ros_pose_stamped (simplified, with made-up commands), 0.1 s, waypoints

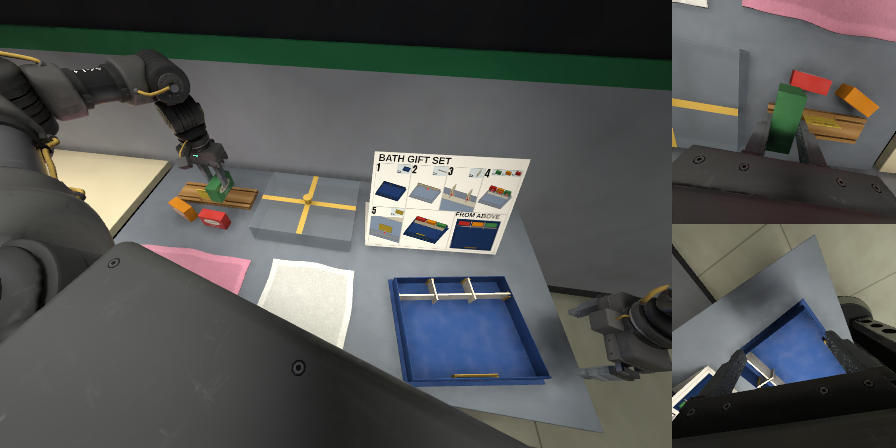R 401 -375 166, 0 0 -100, -100 0 0, 110. L 443 578 183, 0 1 -100, -22 97 1, 34. Base. Head 25 54. Camera 117 31 684, 53 25 -81, 42 -91 0
right_pose: {position: {x: 0.4008, y: -0.3749, z: 0.1659}, orientation: {x: -0.708, y: 0.707, z: 0.001, w: 0.001}}
right_gripper: {position: 0.1100}
left_pose: {position: {x: 0.4425, y: 0.5779, z: 0.1830}, orientation: {x: -0.112, y: 0.994, z: 0.003, w: 0.001}}
left_gripper: {position: 0.0338}
base: {forward: 0.0000, left: 0.0000, turn_left: 0.000}
head: {pan: 0.436, tilt: 0.946}

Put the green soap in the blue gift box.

right_pose: {position: {x: 0.4011, y: -0.3750, z: 0.1659}, orientation: {x: -0.708, y: 0.707, z: 0.001, w: 0.001}}
left_pose: {position: {x: 0.4460, y: 0.5587, z: 0.1845}, orientation: {x: -0.117, y: 0.993, z: -0.001, w: -0.002}}
left_gripper: {position: 0.0310}
head: {pan: 0.430, tilt: 0.946}
